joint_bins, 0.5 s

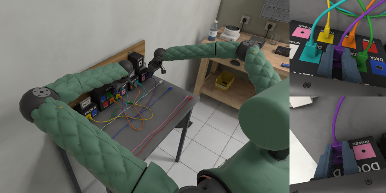R joints 100 35 -115 80 -87 54 -156, 989 -213 46, 32 13 -94, -36 93 0, 16. L joints 105 30 -112 98 -100 74 -90, 869 96 105, 32 12 -94, -36 93 0, 16. Torso joints 588. Camera -11 442 875, 64 -40 -65, -50 -86 3

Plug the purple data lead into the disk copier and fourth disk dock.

126 125 129 122 128 127 126 0 127 128 128 124 127 126 125 0 128
